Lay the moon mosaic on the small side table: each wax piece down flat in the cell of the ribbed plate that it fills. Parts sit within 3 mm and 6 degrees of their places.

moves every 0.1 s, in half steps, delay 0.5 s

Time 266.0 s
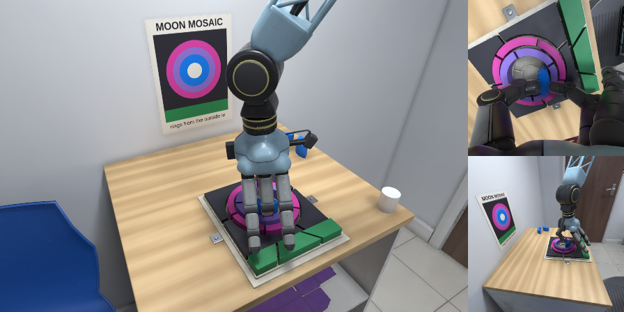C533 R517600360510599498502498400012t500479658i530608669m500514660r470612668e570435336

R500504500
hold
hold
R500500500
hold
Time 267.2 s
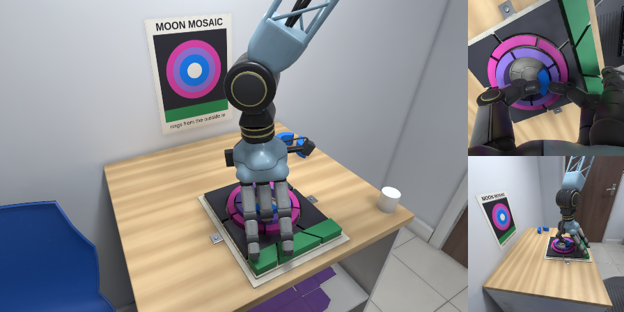C533 R517603359511599498502498400012t500479658i530608669m500514660r470612668e568437337

R502488501500502500500t500495500i500509494m500508500r500507494
R502484505500506500500t500493500i500512491m500510500r500507494
R505486521499518502500t500490501i500511491m500512500r500510492
R509490540499534502500t500492500i500508494m500509500r500508494
R515496568501556503500t500495500i500505496m500506500
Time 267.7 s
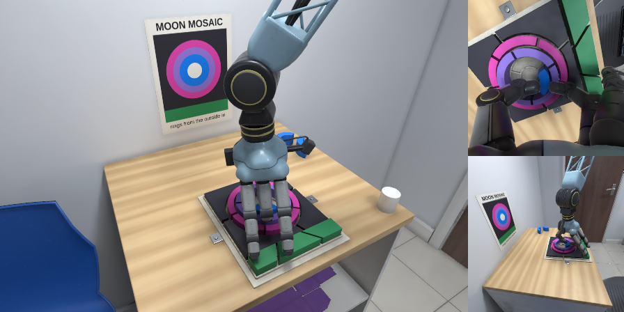C533 R517603360511599498502498400015t500477658i530609669m500515660r470612668e568437337

R520500589503574503500t500498500r500502498
R527500606503588503500e523528519
R530500614503596503500
R531500618505598504500r500503497
R529498617506598502500
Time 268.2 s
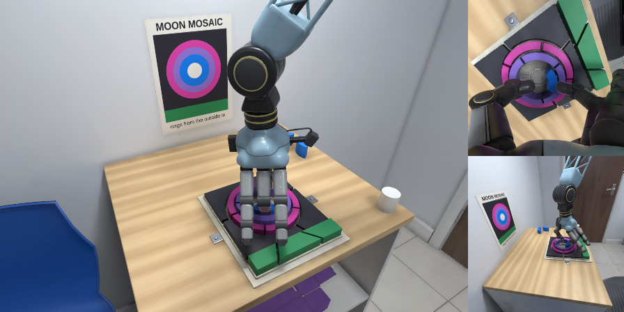C533 R519599365510599496484498401038t500468658i530623658m500529660r470623658e571436336

R527498617506598500500
R527500617506598500500t500501500
R527500617509598499500
R529498616507598498500
R526498612507594498500
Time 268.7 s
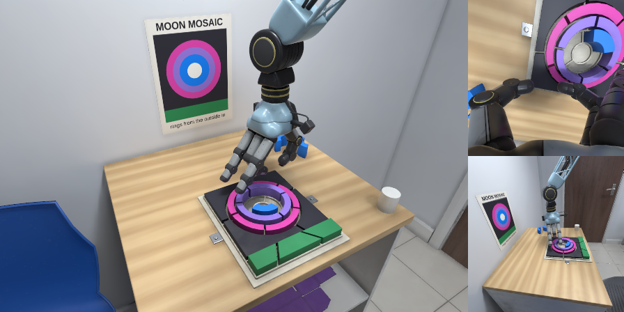C533 R526600394502600493415498447041t500466658i530624657m500531660r470622659e575443341

R522500606505588498500e468544529
R518502588506574496500e469542525
R514502565505556498500
R508502537503532497500
R504500518503514499500
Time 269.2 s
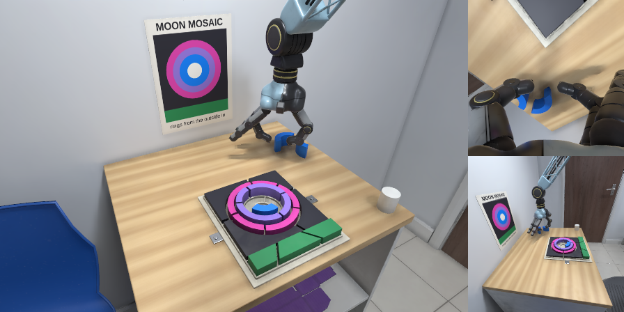C533 R533599425498600497406500535041t500467658i530624657m500531660r470622659e569452348

R500502506503504499500
hold
hold
hold
hold
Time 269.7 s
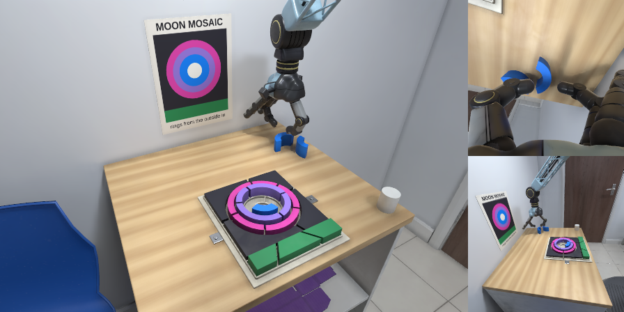C533 R537600443500600499436501577041t500467658i530624657m500531660r470622659e563462354

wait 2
R500502500t500504500m500496500r500503498
R500506500t500506500m500495500
R500512500m500495500
R499514502m500495500
R499514502t500503500m500495500
R500514500m500495500
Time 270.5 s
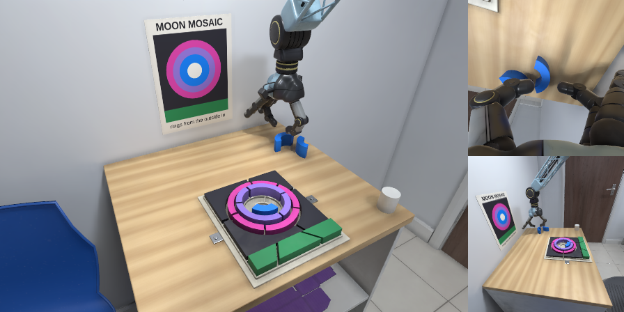C533 R537600443500600500437500578041t500467658i530624657m500531660r470622659e562462354

R501514498t500503499m500495500
R500512500t500504499m500495500
R500508500m500495500
R500504500t500504500m500495500
R500502500t500504500m500495500
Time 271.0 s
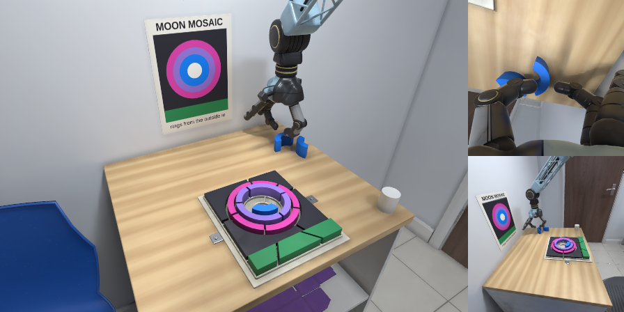C533 R537603444500600500437500578028t500473658i530624657m500524660r470624657e562464355

Rt500504500m500498500
Rt500504500m500501500
Rt500501499m500497499r500499501
Rt500502498i500496504m500494497r500494505
Ri500492507r500493506
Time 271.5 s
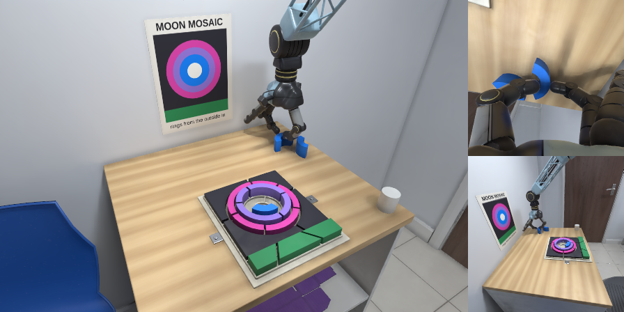C533 R537606444500600500437500578016t500477658i530624657m500516660r470625657e562465355

Ri500492507m500496499r500492506
R500494500r500492506
R501486498r500492505
R499468497r500495504
R498452493498498499500
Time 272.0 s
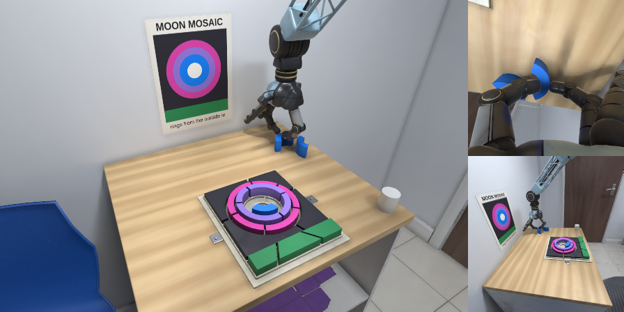C533 R538606444500600500437500578013t500479659i530624657m500515660r470624657e562466355

R492446480498496499500
R485450460500494500500
R476466433500490500500m500496498r500499501
R467482411500486500500r500498501
R460494395498482499500t500504498i500498501m500494497
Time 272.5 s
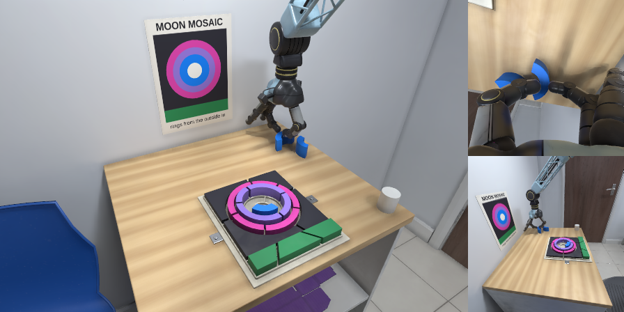C533 R538604444500600500437500578012t500479658i530616664m500514660r470612667e562463354

R457498386498480499500i500497502r500497502
R457498381498480499500i500497502r500495503
R457498381497482501500i500494504r500494503
R454500383497482501500i500494504r500496502
R455500385498480499500i500495503r500496502
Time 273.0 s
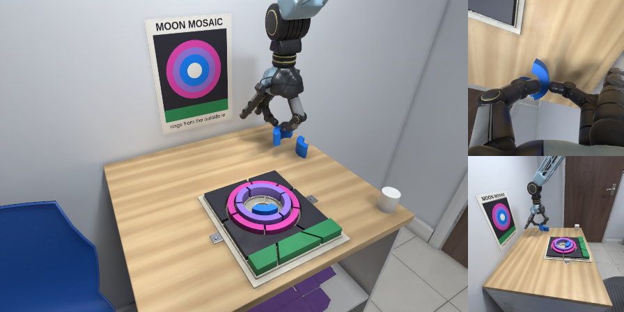C533 R532593430500600501431500573012t500479658i530616664m500514661r470610669e561449346

R457500388498480499500i500496502
R461500394498482499500i500496502
R468500413497486501500i500496502
R475500435499490502500i500495502
R485500460
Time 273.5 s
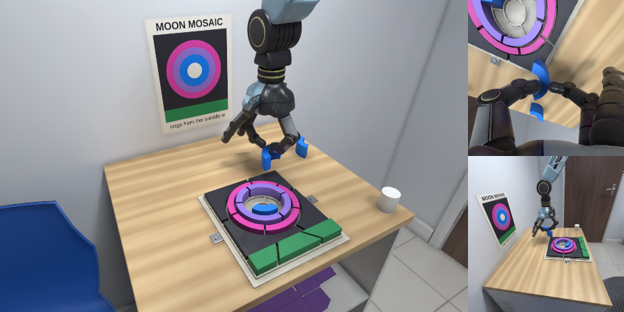C533 R521592400500600500419500559012t500479658i530609669m500514660r470603672e555434334

R492500480498498499500
R498498495498498499500
hold
hold
R501500498
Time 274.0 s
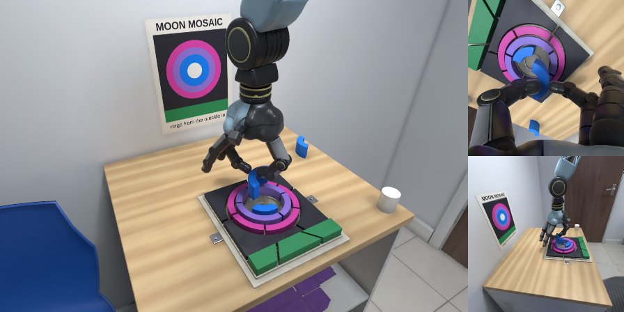C533 R511592375500600501412500547012t500479658i530602672m500514660r470601673e548425325

hold
hold
hold
hold
hold
R499500502497500501500
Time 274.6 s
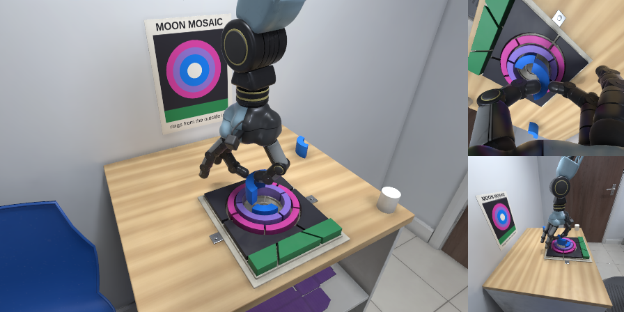C533 R510592372500600500411500545012t500479658i530600673m500514660r470601673e548424324

R499500502495500502500
R501506503492502504500
R499512502490502503500e528522528
R499520502492502504500e521524529
R499528502495500502500e506522524
R500528500e497520518
R498528499e494518515
R500522500e493512512
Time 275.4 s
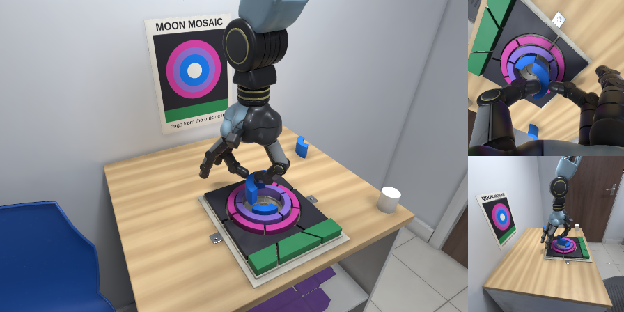C533 R510593372499600497411500546012t500479658i530600673m500514660r470601673e550426326

R500516500e495510509
R500512500e495506507
R500510500e496506505
R500506500e499504504
R500506500
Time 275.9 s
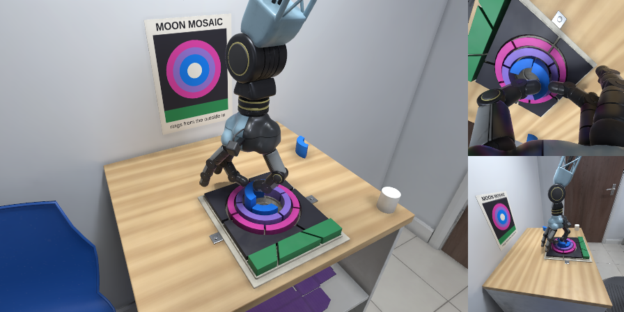C533 R510599372497600493411501546012t500479658i530600673m500514660r470601673e552432332

R500504500
R500504500
hold
hold
hold
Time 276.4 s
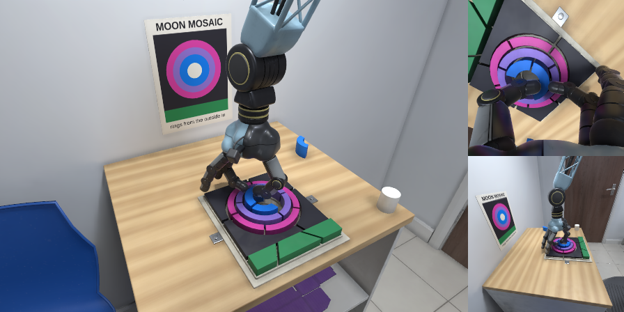C533 R510603372497600493411501546012t500479658i530600673m500514660r470601673e551434334

Rt500502499m500497498
R501500498t500500501m500499500
Rt500499500m500501500
R500498500
R500496500t500498500m500502500
R500492500t500497500i500504498m500504500r500504498
R502486501t500495500i500513493m500508500r500514492
R504482506t500492500i500518489m500510500r500516490
R512486519502496501500t500490500i500517488m500511500r500514490
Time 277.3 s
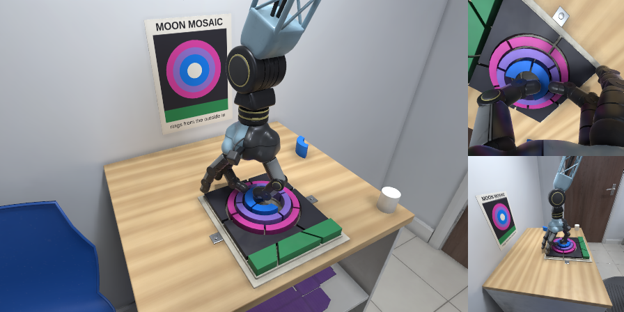C533 R510604372497600493411501546013t500478659i530600673m500514660r470601673e551434335

R522492534502490501500t500491501i500511491m500509500r500510492
R537496554501484498500t500495501i500507494r500508493
R551498575501480498500t500499500
R561500589503478499500t500501499
R565502595504476500500t500501499i500501499
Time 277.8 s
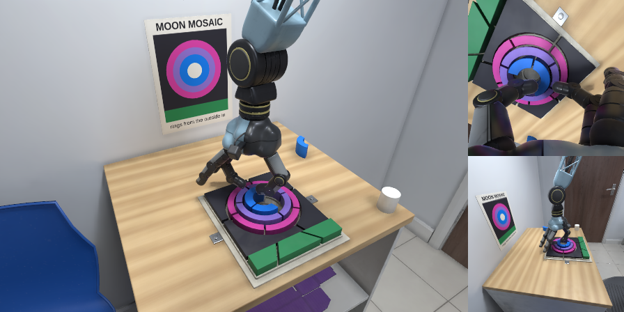C533 R511600373497600493411501546028t500472658i530615665m500523660r470615665e552432333

R565500599504474500500i500501499
R565500599504474500500
R567500600504476500500
R565500599504476500500
R565500595504476500500
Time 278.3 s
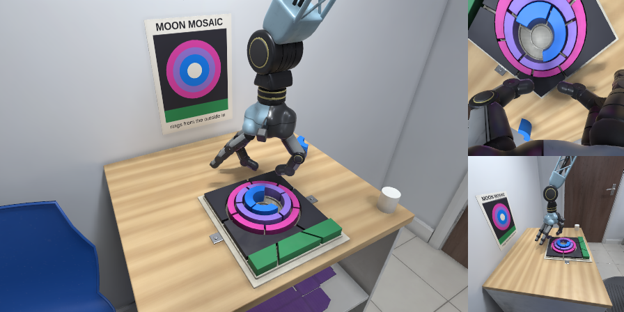C533 R523600391499600495405501530041t500467658i530624658m500531661r470624657e561437337

R559500588504476500500
R548500571504480500500
R537502554504486500500
R522502534
R511500517503496499500
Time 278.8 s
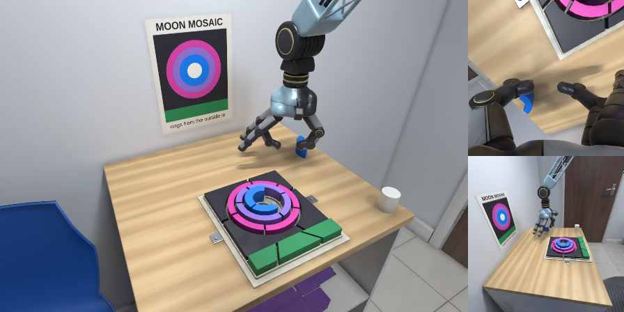C533 R540600417500600497400500507040t500467658i530624657m500531661r470624657e575448345

R502500505
hold
hold
hold
hold
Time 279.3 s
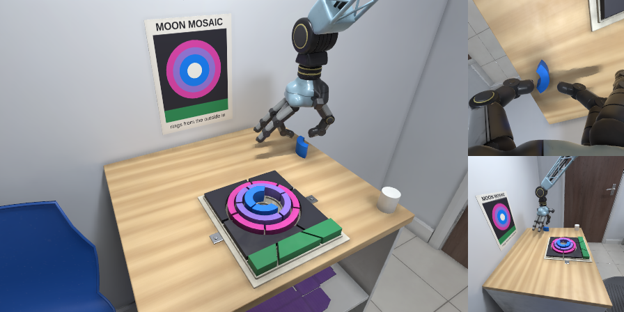C533 R550600432500600499400500494040t500467658i530624657m500531661r470624657e583458349

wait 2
R500502500t500504500m500496499
R500506500t500506500m500494499
R497512501m500495500
R497514501t500504500m500495500
R500514500m500495500e507512505
R500514500t500502500m500495500
R500514500t500503500m500495500
